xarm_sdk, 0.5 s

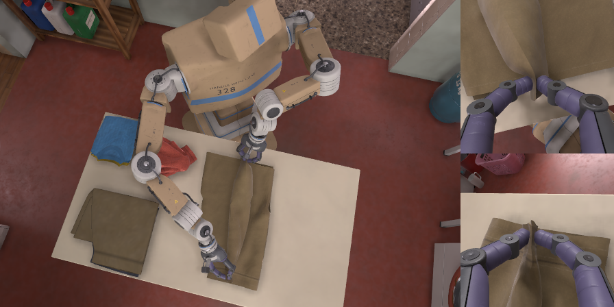R 708 -365 64, 77 1 -64, -36 -81 -45, 2, tips 0 -15 145, 0 3 144. L 360 -103 98, 17 -29 -94, -77 -64 6, 0, tips 0 6 144, 0 -11 146. Base. Camera 609 -302 1263, -24 13 -96, 44 90 0
right.set_servo_cartesian([707.6, -364.5, 63.9, -144.4, -38.6, -48.1])
right.set_gripper_position(10)
right.move_thumb(0.0, -14.7, 144.7)
right.move_index(0.0, 3.5, 144.4)
left.set_servo_cartesian([360.0, -102.5, 98.4, 176.2, -19.3, -48.9])
left.set_gripper_position(1)
left.move_thumb(0.0, 6.3, 144.5)
left.move_index(0.0, -10.5, 145.5)
base.move(0.0, 0.0, 0.0)

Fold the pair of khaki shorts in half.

right.set_servo_cartesian([705.6, -368.9, 55.5, -124.6, -32.4, -63.1])
right.set_gripper_position(0)
right.move_thumb(0.0, 12.9, 129.2)
right.move_index(0.0, -32.8, 117.0)
left.set_servo_cartesian([360.9, -104.1, 75.7, 174.3, -19.1, -48.3])
left.set_gripper_position(0)
left.move_thumb(0.0, -19.9, 127.7)
left.move_index(0.0, 29.6, 117.7)
base.move(0.0, -0.1, 0.0)
